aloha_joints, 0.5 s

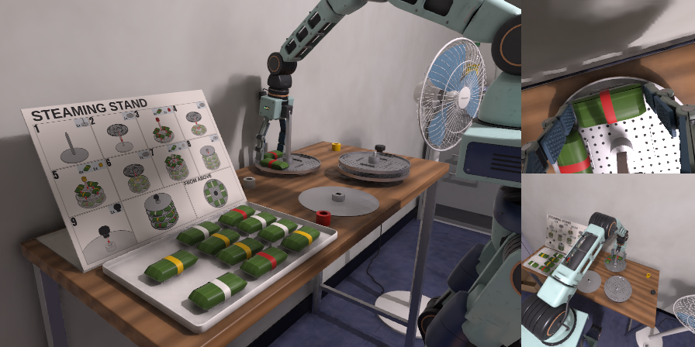R joints 12 62 0 67 2 43 -8, 678 -140 42, 13 -1 -99, -11 -99 0, 95. Torso joints 402. Base. Camera 11 917 379, 53 -79 -31, -83 -56 1
[0.215, 1.084, -0.006, 1.178, 0.032, 0.746, -0.133, 0.69, 0.402, 0.000, 0.000, 0.000]

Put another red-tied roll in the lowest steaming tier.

[0.220, 0.943, -0.005, 1.299, 0.030, 0.771, -0.140, 0.69, 0.403, 0.000, 0.000, 0.000]
